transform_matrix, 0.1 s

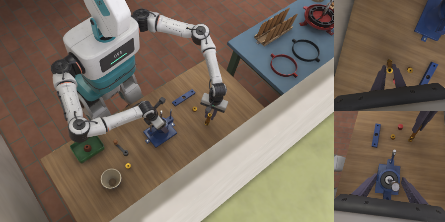R 442 3 110, 5 34 -94, 99 -16 0, 90. L 583 237 90, 0 0 -100, -92 -39 0, 24. Base. Camera 942 -532 1546, -32 37 -87, 70 71 4
right matrix: 0.148 0.988 0.054 0.442 0.928 -0.158 0.338 0.003 0.343 0.000 -0.940 0.110; gripper: 0.090
left matrix: 0.385 -0.923 -0.002 0.583 -0.923 -0.385 -0.002 0.237 0.001 0.003 -1.000 0.090; gripper: 0.024
base: 0.000 0.000 0.000

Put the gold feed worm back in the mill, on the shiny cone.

right matrix: 0.147 0.988 0.053 0.442 0.930 -0.157 0.333 0.004 0.337 0.001 -0.941 0.111
left gripper: 0.000
